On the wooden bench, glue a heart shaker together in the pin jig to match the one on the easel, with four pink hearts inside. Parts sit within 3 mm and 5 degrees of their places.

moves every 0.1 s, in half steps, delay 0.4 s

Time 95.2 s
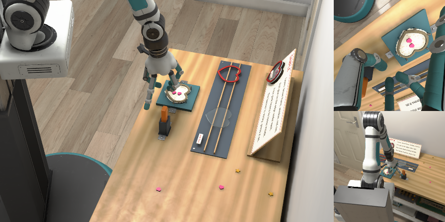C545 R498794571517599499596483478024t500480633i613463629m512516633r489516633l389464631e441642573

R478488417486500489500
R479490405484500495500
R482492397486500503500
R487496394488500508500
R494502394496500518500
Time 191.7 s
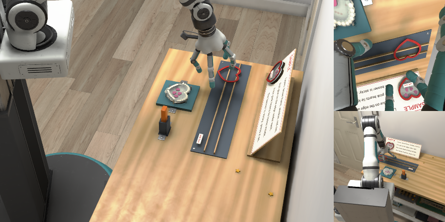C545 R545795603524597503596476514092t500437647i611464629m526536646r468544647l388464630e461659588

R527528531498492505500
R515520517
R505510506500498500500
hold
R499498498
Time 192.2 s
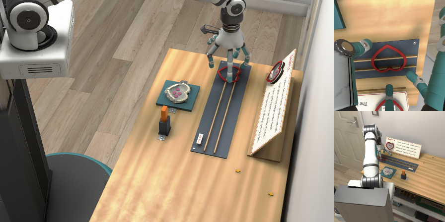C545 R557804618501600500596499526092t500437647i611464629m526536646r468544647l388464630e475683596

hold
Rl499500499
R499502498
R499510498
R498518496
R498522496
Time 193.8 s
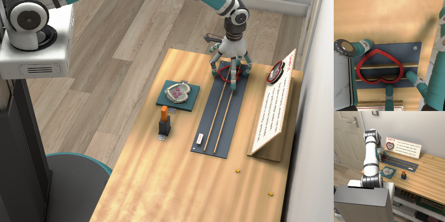C545 R559816620500600500596500529092t500437647i611464629m526536646r468544647l387464629e478694598

R498498496m499498501r503495500
Rm498497500r503496500
Rm498497500r503496500
Rt500503499m498497500r504495499
Rt500504499m498497500
Rt500506499m497497500r503495499
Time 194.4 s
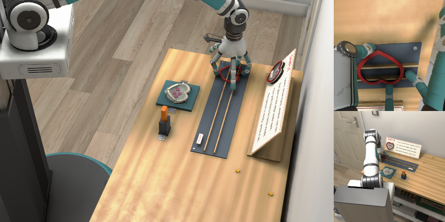C545 R559816620500600500596500529082t500445647i611464629m525535647r471540647l387464629e478694598

Rt500507499m497496499
Rm496496499r502494499
Rt500508499
hold
R497496499
R497488499
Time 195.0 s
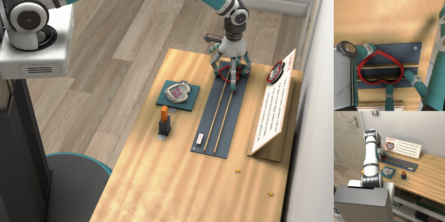C545 R559816620500600500596500529078t500446646i611464629m523532648r472539647l387464629e478694598

R494478496
R475468486
R455464473500498500500
R434464462
R419470455500498500500
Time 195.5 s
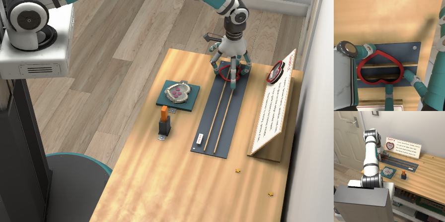C545 R559814620500600500596500529078t500447646i611464629m522532648r471539647l387464629e478694598

R413476452501496502500
R412482450501496502500
R412486450
R412488450500498500500
R410492451
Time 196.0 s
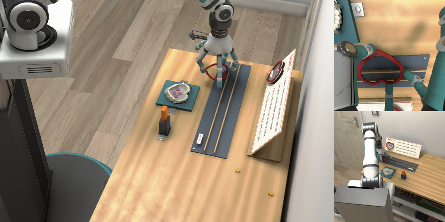C545 R543806612501600500595500530078t500447646i611464629m522532648r471539647l387464629e471675594

R413500452499498503500
R430512459499498503500
R449524470500498500500
R472526485
R490520494
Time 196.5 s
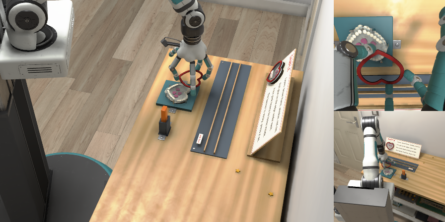C545 R519803598501600500595499532078t500447646i611464629m522532648r471539647l387464629e461659588

R497510499
hold
hold
hold
R499502498501498502500
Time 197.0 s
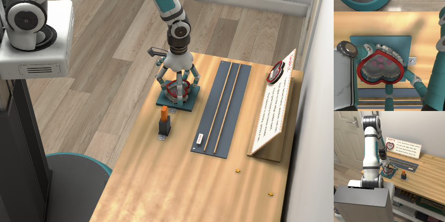C545 R510809593500600500594500534078t500447646i611464629m522532648r471539647l387464629e460657585

R499508498502498504500
R499510498504498503500
R499510498504498503500
R498510496
R498508496
R497504499
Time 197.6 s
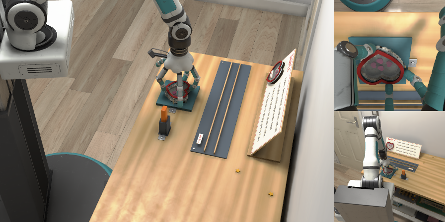C545 R510811593498600501594501535078t500447646i611464629m522532648r471539647l387464629e461659585

hold
hold
hold
hold
hold
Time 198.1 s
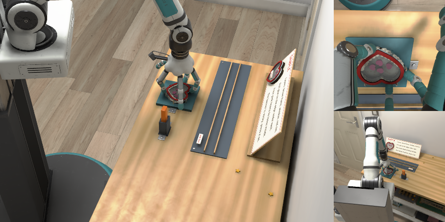C545 R510813593498600502594502535078t500447646i611464629m522532648r471539647l387464629e463661585

hold
Rt500499500m499497499r503495499
Rt500495501m504504502r498502502
Rt500483503i501500500m514518503r489515503
Rt500470502i500500501m525534501r483524502
Rt500472499m526535497r482526498
Ri501500500
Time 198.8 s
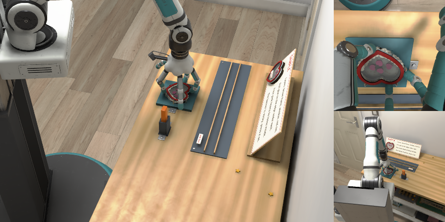C545 R510813593498600502594501535079t500446647i611464629m522532648r471539647l387464629e463661585

Rt500492498r492512497
Rt500496499m503504498
hold
Rt500498500
R499494498t500507500m498498500r501498500
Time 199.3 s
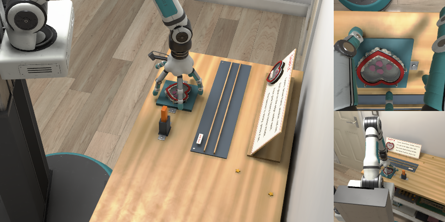C545 R510813593497600502594502535156t500413647i613464629m551570648r451568648l387464629e463661585

R499484498t500511500m496495500r504495500
R496478497500504500500t500511499m495493500r505493500
R487480496500514500500t500508500m494492500r506492500
R479488495499524498500t500500499m497496500r502497500
R476494496497532499500t500499500m498497500r502497500
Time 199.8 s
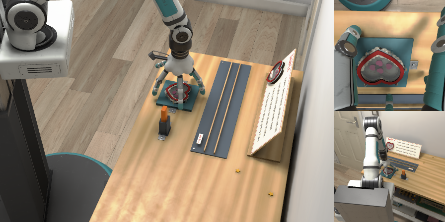C545 R510812593497600502594502535158t500414647i613464629m551571647r448571647l387464629e462661585

R473498496497534499500t500499500r502498500
R473498496499532498500t500502500
R472498494499532498500t500502500i499500501m499498500r501499500
R472498494500534500500t500499500i499500500m500500499r499501500
R475500495500532500500t500499500m500499500r499501500
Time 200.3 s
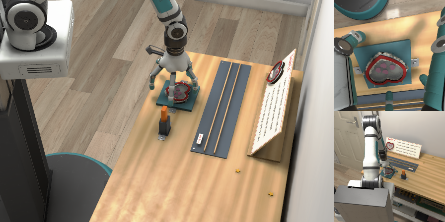C545 R505809593498600501599502516140t500421647i613464629m545562647r454563647l387464629e459657585

R479504495499528498500t500504501i499500501m498497501r502497501l500500501
R482508496499522498500t500502500i502499498m500500501r500499499
R489512496500512500500t500503500m499499500r500499500
R495514498t500499499i503499497m501502499r499501499
R497510499r500501500
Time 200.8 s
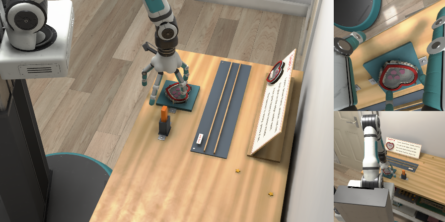C545 R499809592500600501599500485138t500422647i610464632m545561646r455562647l387464629e456654585

R496506497t500499500
R498492496
R499482498
R499484498
hold
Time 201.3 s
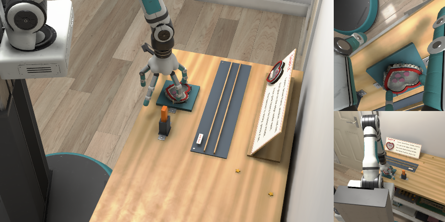C545 R497811592502600500597498477135t500424646i611464631m544561646r455561646l387464630e457655585

hold
hold
R499488498t500503500m498497501r501498500
R504476498t500506500m496494501r503495500
R525472492t500509500m494492500r505493500
R549476486t500510500m493491500r506492500
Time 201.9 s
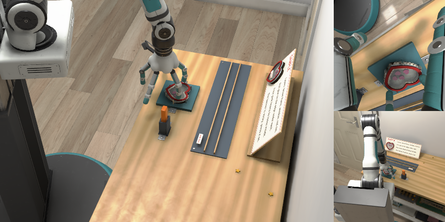C545 R497809591500600500597500477136t500424647i611464631m545562646r455562647l387464630e455653585

R563482482500502500500m493491500r506491500
R568488479t500505500m493491500r507491500
R567490473t500504500m493491500r507491500
R565492469t500506500m493491500r507491500
R562494462500502500500t500507500m493490500r507490500
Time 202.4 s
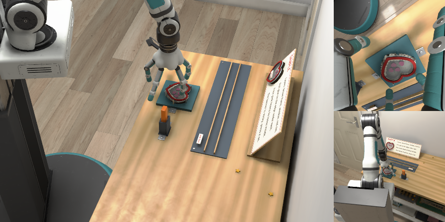C545 R503804590500600500597500477118t500433647i611464631m539554647r460555647l387464630e454652583

R559496457t500508500m493490497r507490499
R553496449499502498500t500509500m493490493r507490495
R545496442t500510500m495492492r506491491
R533498436t500510497r502497496
R526500431499502498500t500511494r502498496
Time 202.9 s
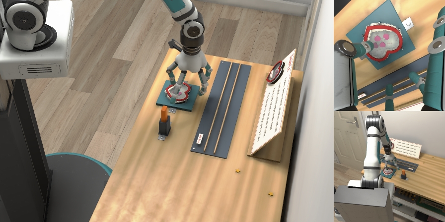C545 R521802583499600500597501476090t500442647i611464631m529540647r470542647l387464630e460657579

R513502428t500506496m500501500r500499500
R503504427500502500500t500502502i500500499m498498499r503496497l501500501
R493504428t500501498i502500498m500500499r500499498l500500499
R486506427t500503497m501500501r499501501
R479506428499502498500t500504497i502499498m500499500r500500501l501500500
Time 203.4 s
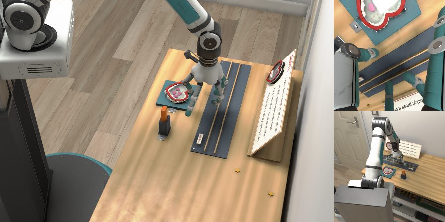C545 R533801567500600500597500474062t500458644i611464631m521529638r478531640l388464630e465663571

R476508429t500502497i502499498m500501500r500501500l498499498
R472510436l498499498
R471514443t500500498i504499496
R479514459l496499496
R488512477
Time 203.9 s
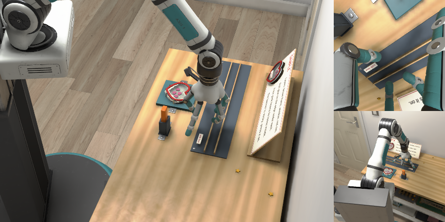C545 R531803547500600500596500473057t500463640i610465632m521529638r478530639l391465633e465664560

R493508490i503499497
hold
hold
hold
Ri504499496
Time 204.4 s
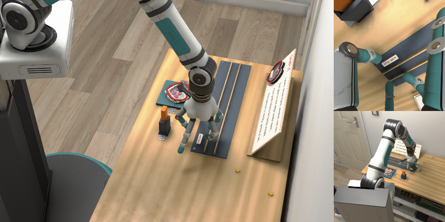C545 R526807533500600500596500473057t500464638i610465632m521530638r479530638l391465633e464666553

hold
R499498503i502499497
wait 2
Ri502499498
Ri502499498
Rt500502498i504499496m499499498r501499498
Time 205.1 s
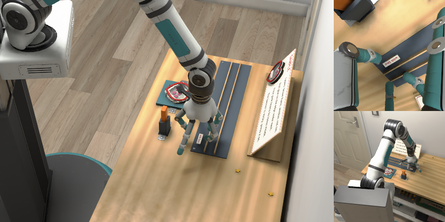C545 R526808533500600500596500473057t500464638i610465632m521530638r479530638l391465633e464666553

R500504500t500505495m497496495r503496495
R500508500t500508495m496493495r505493495
R502512499t500509497m495492497r506492497
R503512501t500507499m494491499r506491499
R503512501m497495500r503495500
R501514502t500503500m497496500r503495500
R500514500t500503500m498497500
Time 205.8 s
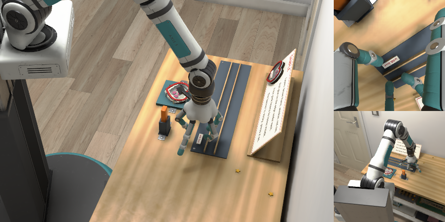C545 R526809533500600500596500473044t500470633i609465633m518525633r482525633l391465633e464667553

R500514500t500502499m499499499r501499499
R500514500t500504498i503499497m498498498r502498498l498499498
R498514501t500502500i504498496m499499500r501500500l496499496
R497514499t500501499m499498499r501498499l497499497
R497512499t500502498i501499499m498497498r502497498l499500499
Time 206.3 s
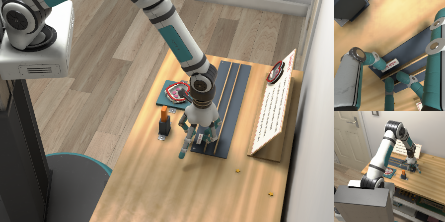C545 R527813534500600500596500473027t500477633i609465633m513517633r488517633l391465633e467670553

Rt500500501i504499496m500501500r499500500l496499496
Rm501501501r499501501l496499496
Rl494498494
Ri503499498l496498496
Rt500502500i503499497m499499501r501499501
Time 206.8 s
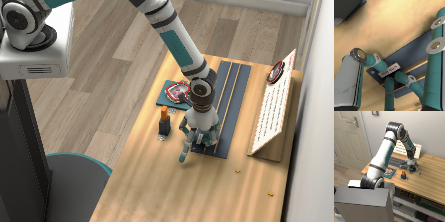C545 R527817534500600500596500473021t500481631i609464633m511514631r490514631l392465633e468673552

Rt500505500m497497500r503496500
Rt500505500m497496500r503496500l497499497
Rt500505500m497496500r503496500
Rt500505500m497496500r503496500
Rt500502499i499500501m499499499r501499499
Rt500504497i495502505m498497497r502497497l500501500
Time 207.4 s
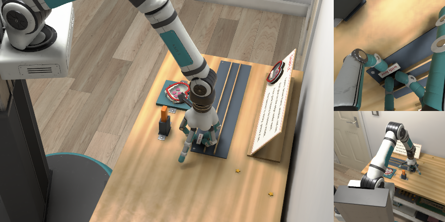C545 R527817534500600500596500473021t500482633i612464630m511515633r489515633l390464632e468673552

Ri494502505l503501503
Ri494502505r502496498l505502504
Ri494502505l504501503
Ri494502505m499497498l503501502
Ri494502505l505501503
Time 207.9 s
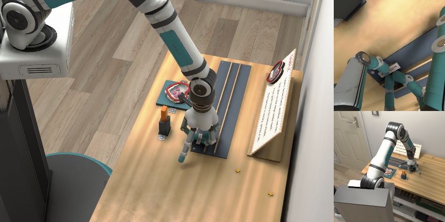C545 R527817534500600500596500473012t500486633i612464630m508512633r492512633l391464632e468673552

Ri496501502l505501503
Ri499500500l506502504
R500490500i501500499l505502503
R499478503
R503462519r501496497l503501502
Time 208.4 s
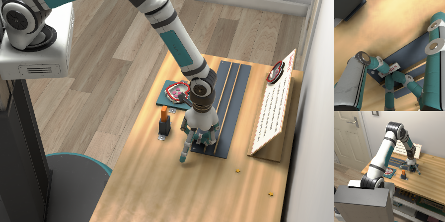C545 R527817534500600500596500473011t500486633i602467638m508512632r492511633l398467638e468673552

R505452538
R505446560
R505444576501498502500
R502446584
R494450586500498500500
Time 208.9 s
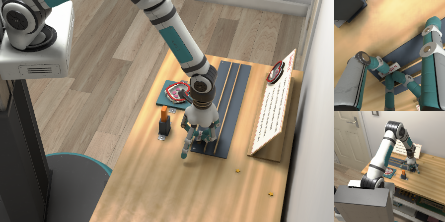C545 R527813535500600500596500473011t500486633i598468641m508511632r493511633l404469642e467670554

R484452584500496500500
R473458585m500497499r500495497
R464466585502498499500
R455476583502496499500
R443490578
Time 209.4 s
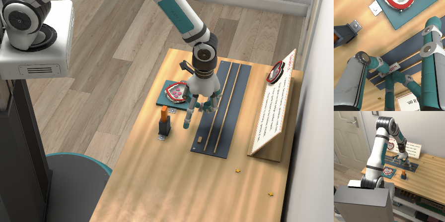C545 R528799556500600500597500474011t500486633i598468641m508511632r493511633l405469643e461659566

R437506570501498502500
R439532557501498502500
R448556544
R466566526
R483564511
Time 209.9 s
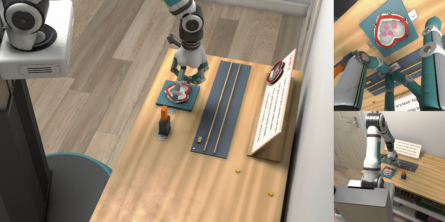C545 R517791579501600500597499477011t500486633i598468641m508511632r492511633l405469643e452650577

R492546502502498499500
R496526497
R498510496t500505496m501497499
R499502498
hold
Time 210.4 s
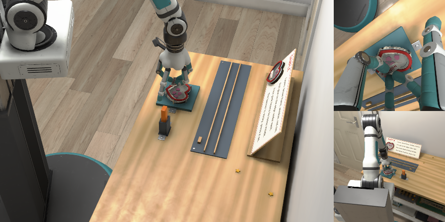C545 R506805590500600500597500478011t500486633i598468641m508511632r492511633l405469643e457654583

hold
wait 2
R498498496m502497500r499495498
hold
R498498496
hold
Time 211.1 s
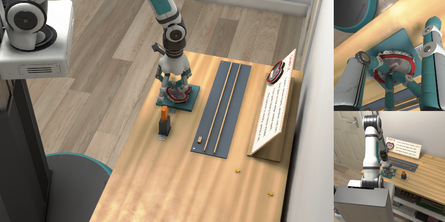C545 R506809590500600500598500479011t500486633i598468641m508511632r493511633l405469643e459656583

hold
R499504498
R499508498m500497498
R501510497
R501510497
R499510498
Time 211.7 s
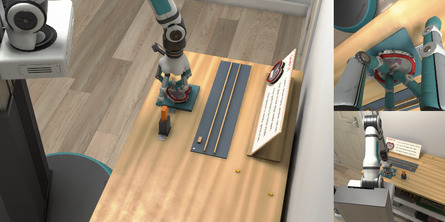C545 R506809589500600500598500479012t500486633i598468641m509511634r492511633l405469643e459656583

R497510499
R497508499
R497506499
hold
hold
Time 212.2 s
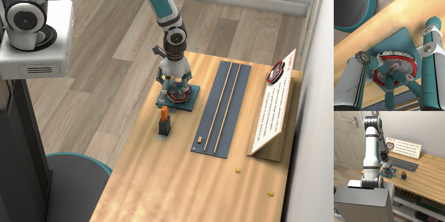C545 R506812589500600500598500479012t500486633i598468641m509511633r492511633l405469643e461658583

hold
Rt500503498i502499499m500498499r499498499
Rt500501500i501500500m500499500r500499500
Rt500499500m500501500r500501500
Rm501501500r499501500
Rt500498500m501502500
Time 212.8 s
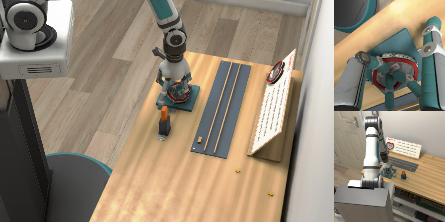C545 R506814589500600500598500479012t500486633i598468641m509511633r492511633l405469643e462660583

Rt500496500i507497495m502503500r497503500l492497495
Ri512496491l488496492
Rt500498499i509497493m501502499l486496490
Rl490497491
Ri505498495l494498495
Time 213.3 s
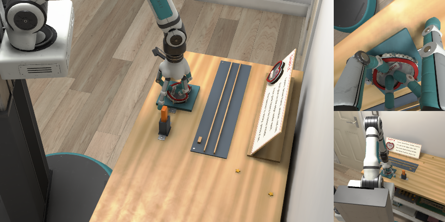C545 R506814589500600500598500479014t500485633i597469642m510512634r492512633l405469643e462659583

Ri506498494l496499496
hold
Rl496499496
Ri502499499l498499498
hold
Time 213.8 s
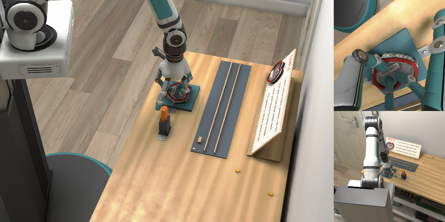C545 R506814589500600500598500479020t500482632i608465633m511515633r489514633l391465633e462659583

R498496496
R496488497l496499496
R491486500
R484490504500502500500
R482496505l498499498
R483502502500502500500
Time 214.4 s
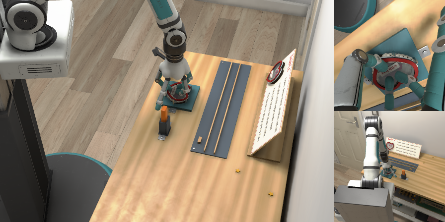C545 R506814589500600500598500479020t500482632i613463629m511515633r489514633l391465633e462659583

R488508499
R496510500l496499496
R497510499
R499508498
R499506498t500500501
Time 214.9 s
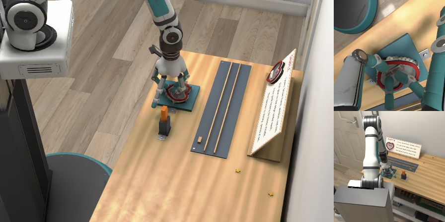C545 R503812590500600500597500477020t500482632i613463629m511515633r489514633l390465632e460657584

R499506498l498499497
hold
Rt500500502
Rl498499498
Rm499500501r500501501l498499498
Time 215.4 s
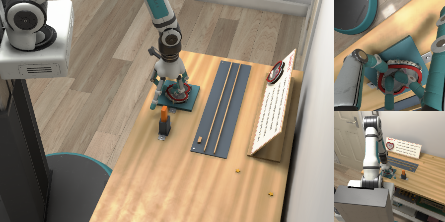C545 R502814590500600500597500477020t500482631i613463629m511515632r490514632l390465632e461659584

R499502498t500499503
R499496498
R499488498
R499480498
R499480498t500500499m501500500
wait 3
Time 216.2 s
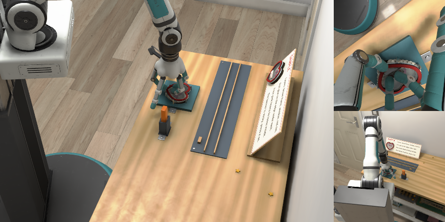C545 R502813590500600500597500477020t500482634i613463629m510515633r490515633l392465634e460658584

R498486496t500499500m501501500r499501500
R498472496t500495500m503504500r497504500
R503452496500500496500t500492500m504506500r495506500
R507438496502502490500t500490500m506508500r494508500
R511432495504502480500t500489501m506509501r493509501
